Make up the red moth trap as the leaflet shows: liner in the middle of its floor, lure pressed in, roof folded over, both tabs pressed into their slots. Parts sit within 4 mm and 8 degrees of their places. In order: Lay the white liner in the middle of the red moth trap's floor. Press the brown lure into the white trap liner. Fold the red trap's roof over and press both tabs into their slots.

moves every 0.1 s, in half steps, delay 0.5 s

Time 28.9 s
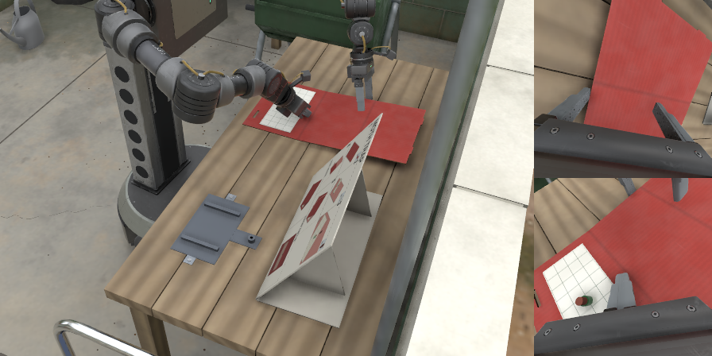C545 R535765590554575539560499420000e463693514 L579759596514590458465465413110e561681681

hold
hold
L496492494487502505500
L495484498473504506500
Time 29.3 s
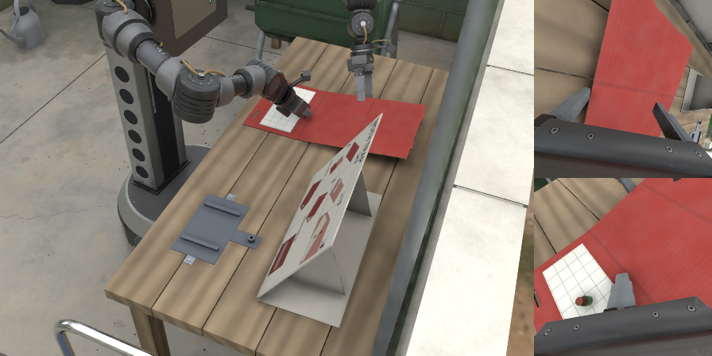C545 R535765590554575539560499420000e462693514 L578755597511582444464451421110e563685695

L494476504462506507500
L493472506459508508500
L492470507457508507500
L491470509456510504500e487540578
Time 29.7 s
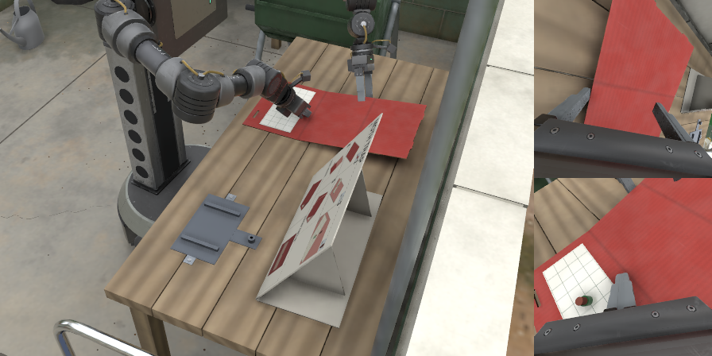C545 R535764590554575539560499420000e463693514 L578755597511582444464451421110e563685695

L491470511456512504500
L491472511457512503500
L490474513457514503500
L490474513457514503496
